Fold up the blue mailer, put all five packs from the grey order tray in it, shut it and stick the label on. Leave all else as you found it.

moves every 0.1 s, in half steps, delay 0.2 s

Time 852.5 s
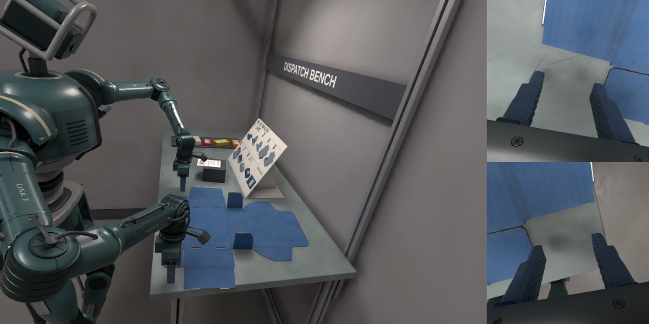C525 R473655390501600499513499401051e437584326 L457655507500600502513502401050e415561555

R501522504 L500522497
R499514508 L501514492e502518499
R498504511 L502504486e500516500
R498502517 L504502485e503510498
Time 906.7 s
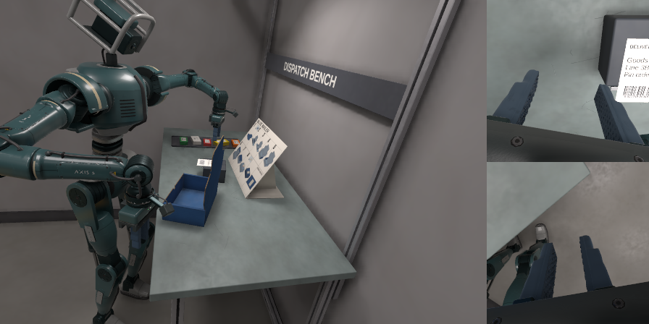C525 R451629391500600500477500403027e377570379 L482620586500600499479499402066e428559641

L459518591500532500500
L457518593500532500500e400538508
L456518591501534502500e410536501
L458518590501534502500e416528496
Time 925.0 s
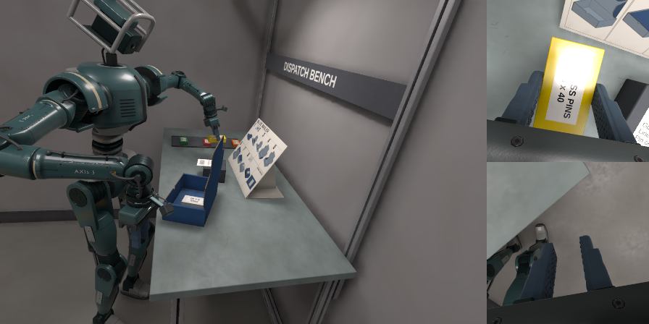C525 R451629391500600500477500403027e377570379 L485623586533594510529500404052e426561642

L494498386500514500500e610480447
L492498388500514500500e609482432
L491500389500516500500e602488423
L490502387499516498500e597490409
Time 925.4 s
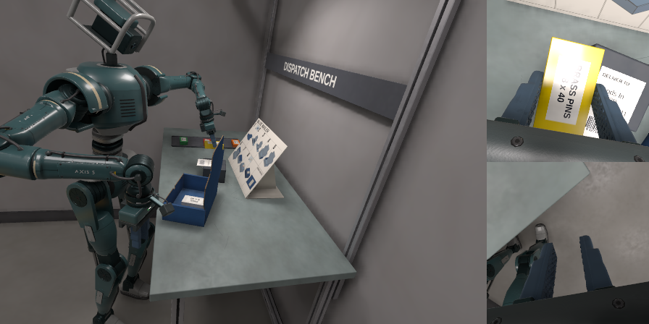C525 R451629391500600500478500403027e377571380 L483624561533594507519501402052e449557630

L488506388499514498500e588496401
L488506388500516500500e577502399
L488508388498516501500e564506396
L485510388498514501500e554506386
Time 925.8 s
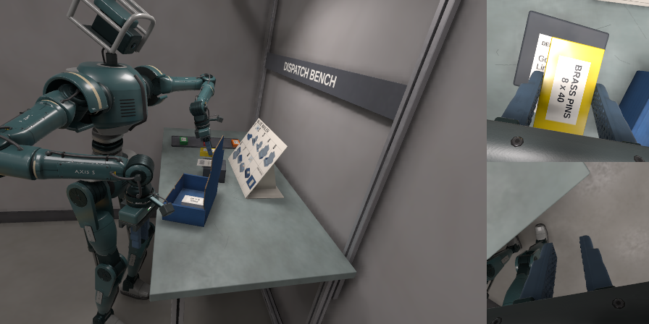C525 R451629391500600500477500403027e377570380 L481625537534594503507501400052e469556608

L484512389500514500500e544510386
L485518391499516498500e532518390
Re500496500 L484530396499516498500e521524396
L486552415499512498500e512538413
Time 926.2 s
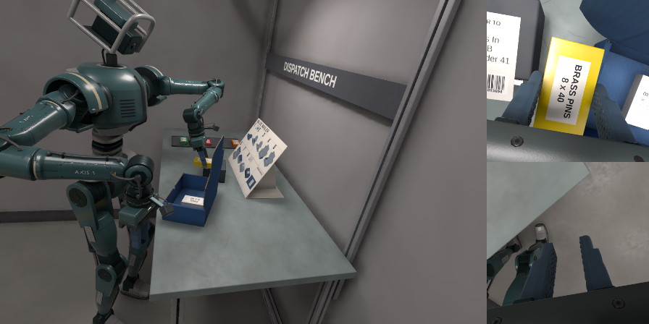C525 R451629391500600500478500403027e377571380 L477628513534594499496501400052e479559584

L490578440498508501500e502552433
L495590466e497554460
L499586488500502500500e495548481
L500568500e495538494
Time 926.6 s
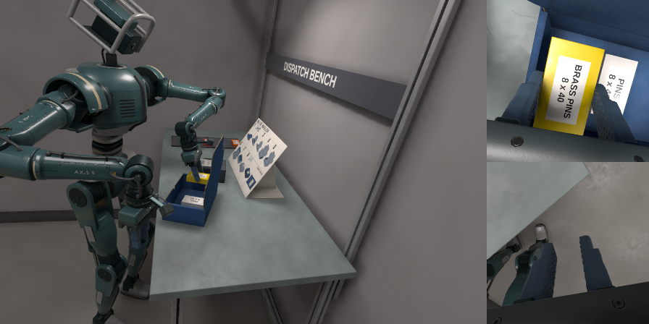C525 R451629391500600500477500403027e377570380 L475644499534594497490500401052e480569568

L501548504e496528501
L500526503e497516500
L500510503e500502500
hold
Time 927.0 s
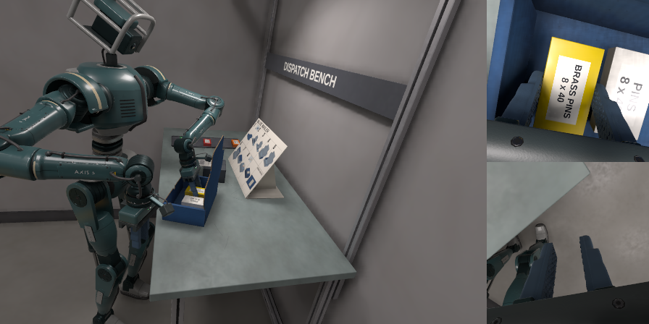C525 R451629391500600500478500403027e377570380 L475655499534594497490500401052e478576566

L500500500500500500500
hold
L500492500500500500514
L500474500500500500509
L501446502
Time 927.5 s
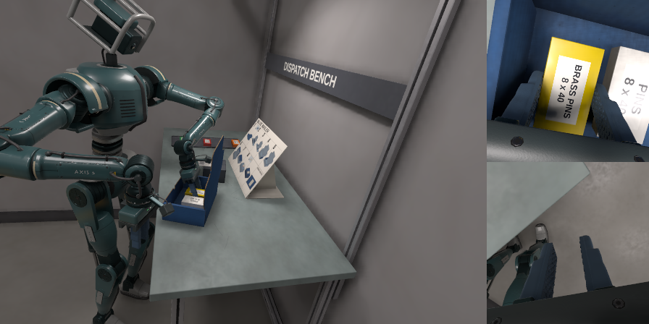C525 R451629391500600500477500403027e377570380 L475655499534594496489500401054e479575567

L501420502
L502404506500498500500e505444514
L502398516500494500500e504434522
L507410542502486499500
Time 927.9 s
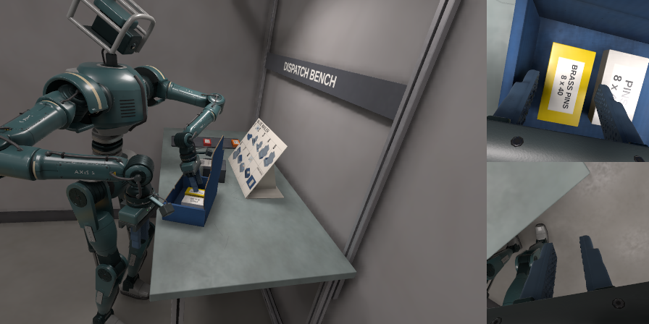C525 R451629391500600500477500403027e377570380 L475639499534594496490499401061e480566569

L511434574503476500500
L514462598501470502500
L515486609500466500500
L518496612500462500500e471492600
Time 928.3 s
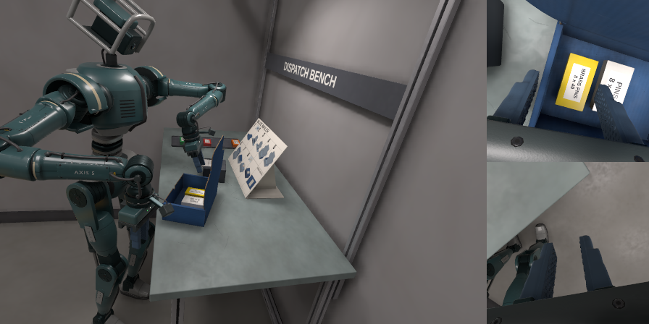C525 R451629391500600500477500403027e377570379 L477624513534594502505500400061e479557583

L519500614500462500500
L519502614502464499500
L520502613503464500500
L523500610501462502500
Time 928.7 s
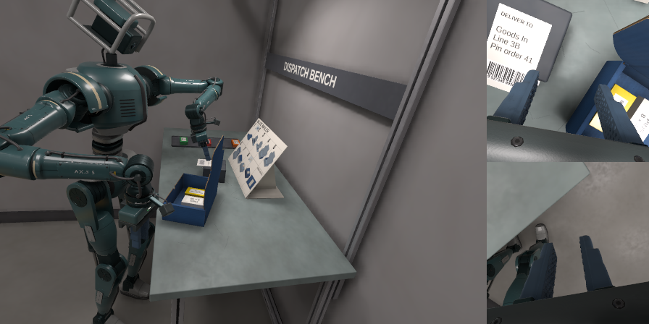C525 R451629391500600500477500403027e377570380 L481624538533594510532499405061e470557605

L526500611500462500500e435500580
L528500609502464499500e435498570
L529500608502464499500e434500562
L532500609501464502500
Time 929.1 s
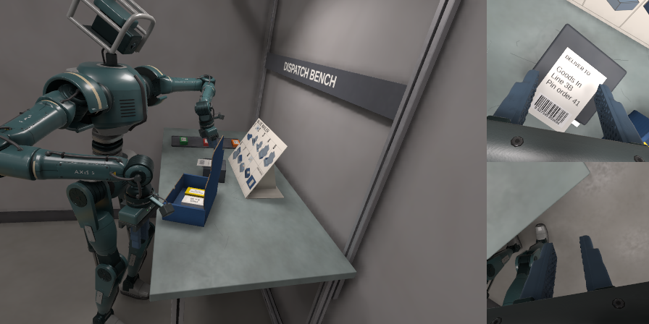C525 R451629391500600500478500403027e377571380 L487624562528594519557499418061e457557624

L532500609501462502500
L531500607502462499500
L531500607502464499500
L532500609500464500500
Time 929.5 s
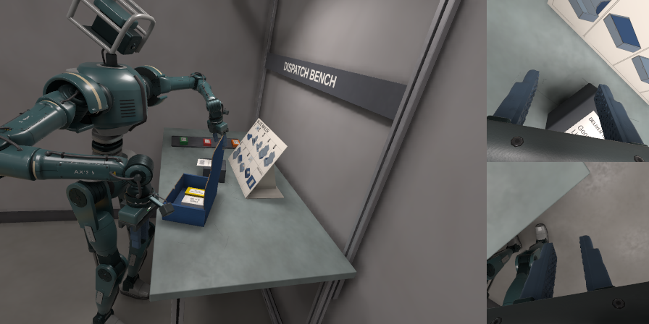C525 R451629391500600500477500403027e377570380 L493624583522594525575500434061e443559634

L532500609500464500500
L531500607502464499500
L531500607502464499500
L531500607502464499500
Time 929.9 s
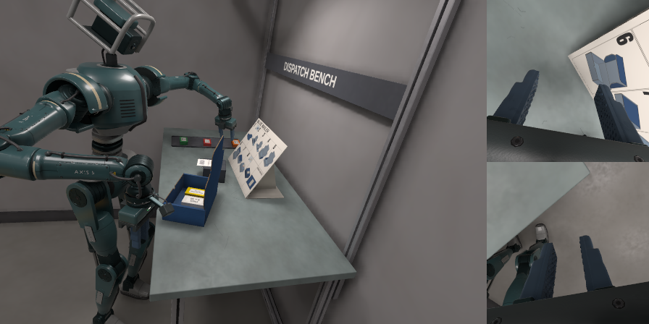C525 R451629391500600500477500403027e377570380 L500624606514594530590500457061e436560638

L531500607502464499500e502496499
L531498604502464499500e511494494
L531498604500464500500e520496490
L533500606500464500500e529498485
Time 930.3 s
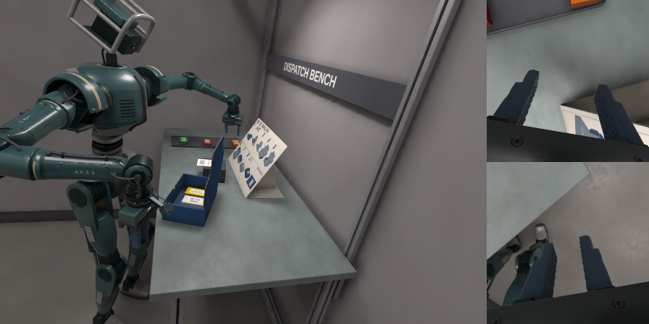C525 R451629391500600500477500403027e377570380 L507624629506594533599500483061e435559638

Re499498498 L533500606502464499500e540498480
L528508589503468500500
L521520564502478499500
L512524536502488499500
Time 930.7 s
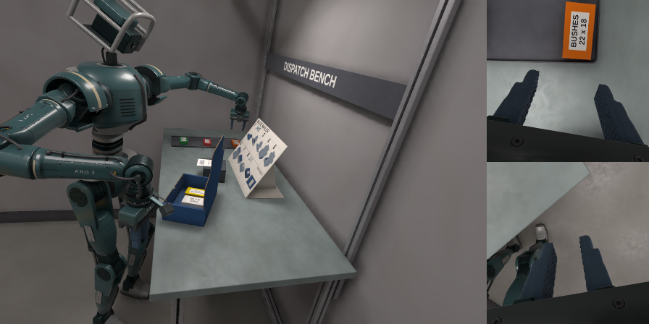C525 R451629391500600500478500403027e377570379 L514624654495594533599500514061e443559634

hold
L503502500
hold
hold
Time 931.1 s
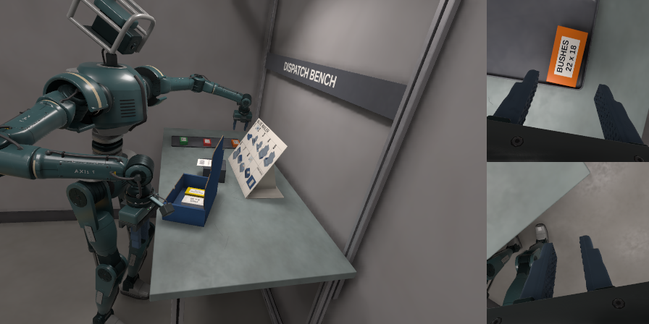C525 R451629391500600500477500403027e377569379 L516627659494594533598500519061e446560632

L498522511500500500516
L497546525
L494570535
L495582539
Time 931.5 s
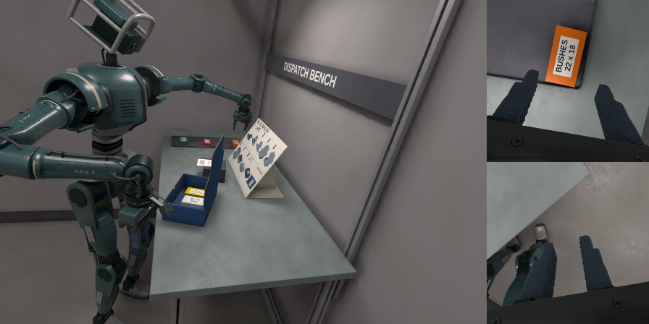C525 R451629391500600500477500403027e377569379 L516630661494594533598500519070e447562631

L496582528
L498574514
L499558506
L500542503
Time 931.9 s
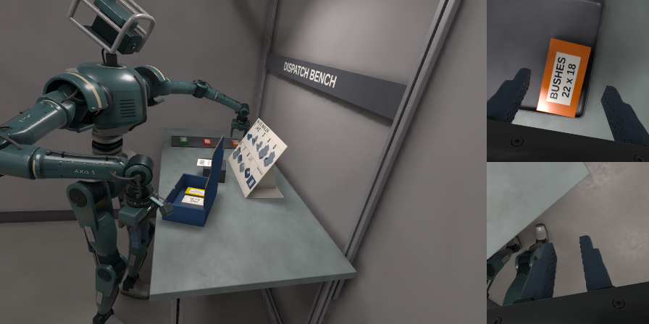C525 R451629391500600500477500403027e377569379 L515649667493594533598500519077e452570627

L500522500
hold
hold
hold
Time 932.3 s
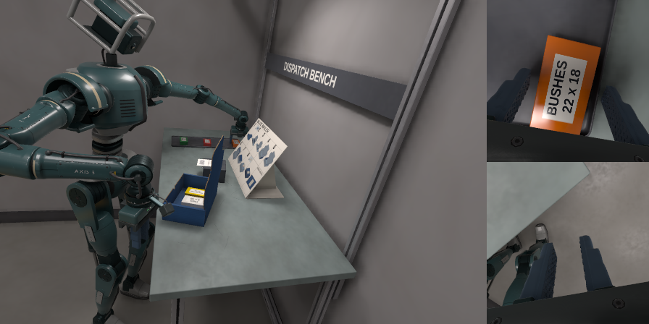C525 R451629391500600500477500403027e377569379 L515655668494594533598500519077e454574625

L493494498
L488492497
L489494498
hold
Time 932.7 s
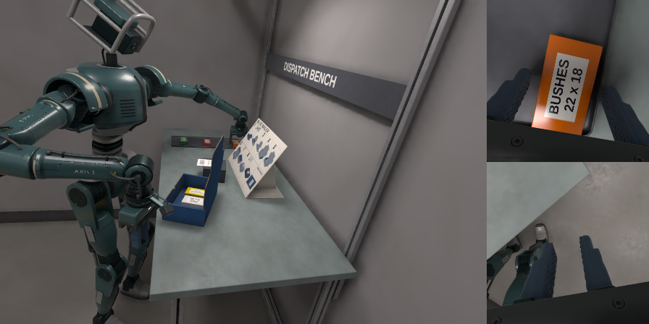C525 R451629391500600500477500403027e377569379 L513654667494594533598500519077e452572627

hold
hold
L500500500500500500492
hold
L500500500500500500492
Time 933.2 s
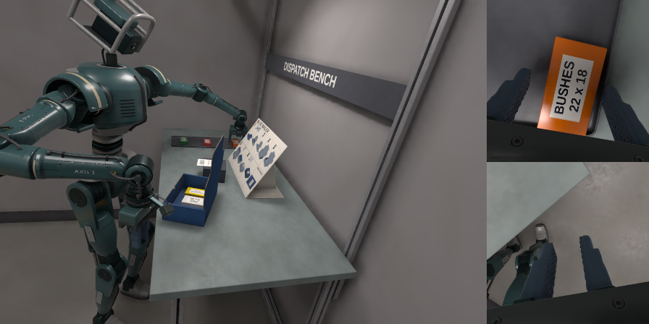C525 R451629391500600500477500403027e377569379 L513654667494594533598500519076e451572627

L500500500500500500492
L500500500500500500492
L500500500500500500492
L498500501500500500492
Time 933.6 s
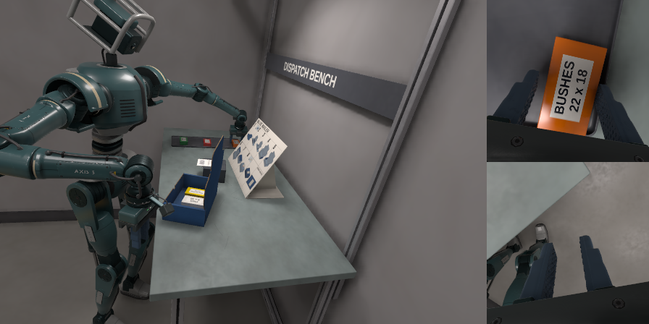C525 R451629391500600500477500403027e377569379 L513654667494594533598500519057e451572627

L498500501500500500492
hold
L500500500500500500492
L500488500e500488503
L500468500e494476509
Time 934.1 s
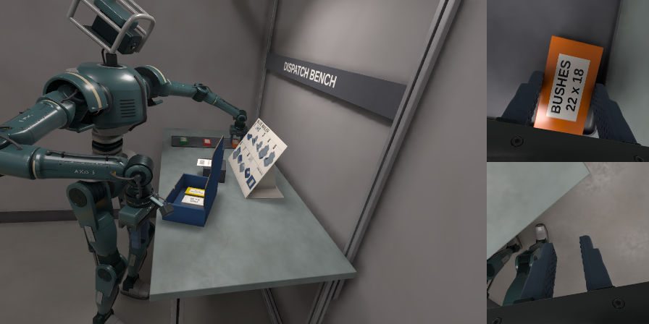C525 R451629391500600500477500403027e377569379 L513654667494594533598500519052e451572627

L500438500
L499410498
L500394500
L502390499
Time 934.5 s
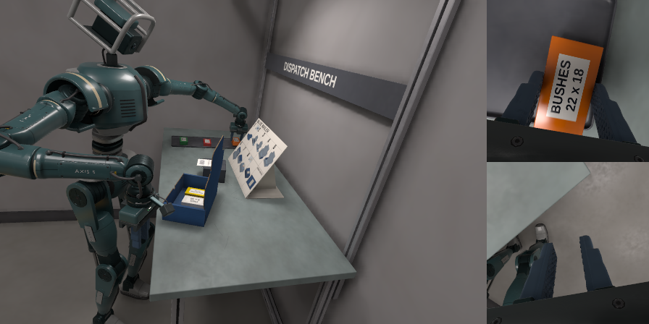C525 R451629391500600500477500403027e377570379 L513645667494594533598500519052e448565631

L500392490500502500500
L495396476501506502500
L488414454501512502500
L480442427500520500500
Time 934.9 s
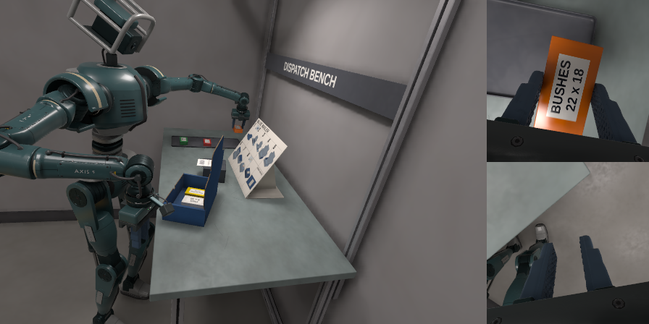C525 R451629391500600500477500403027e377570379 L513622666494594533598500518052e441559635

L473468408500524500500
L470486397500528500500
L470496395498528501500
L470500395498528501500
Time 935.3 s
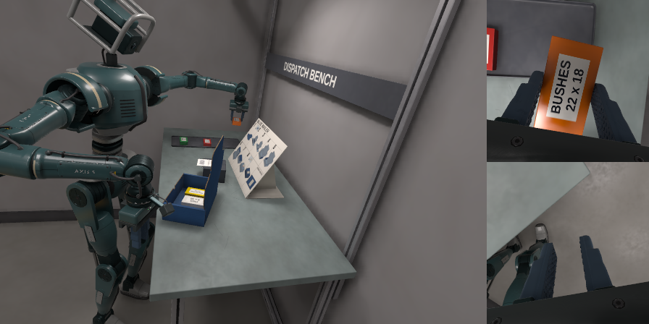C525 R451629391500600500477500403027e377570379 L507611647501594535600499500052e432559640

L471500392498528501500
L469502393498530501500
L469502393498530501500
L469500393498528501500
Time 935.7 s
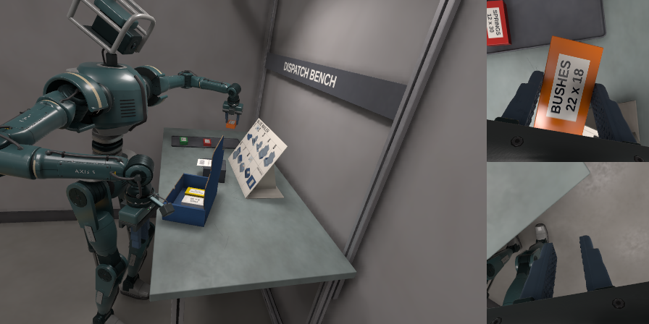C525 R451629391500600500477500403027e377570379 L500611625508594534598500478052e429559641

Re499500498 L471500392498528501500e524490492
L471500392498530501500e532486486
L471500392498530501500e539488483
L469502390498528501500e551488474
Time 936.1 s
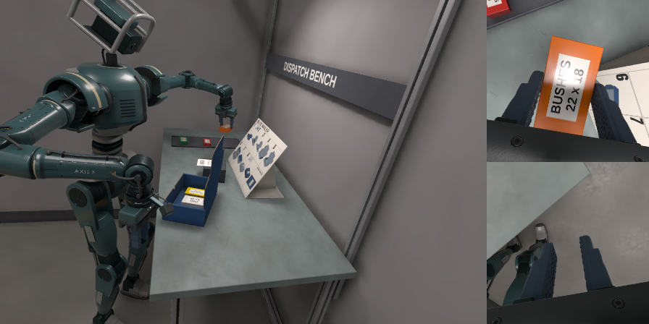C525 R451629391500600500477500403027e377569379 L494611602515594531591499458052e433558639

L471504392500528500500e559488468
L473504392500530500500e564484462
L479504416498524501500
L489502458
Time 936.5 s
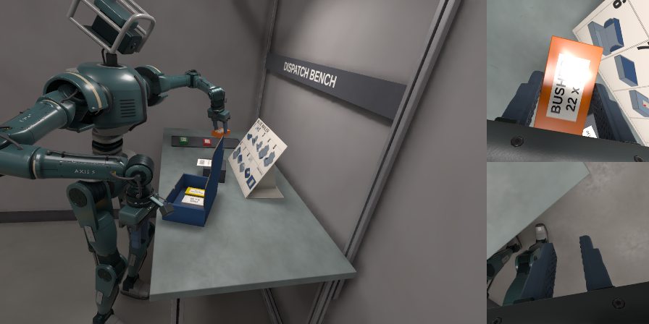C525 R451629391500600500477500403027e377569379 L487611579521594528580500440052e445555633

hold
hold
hold
L493500455500512500500
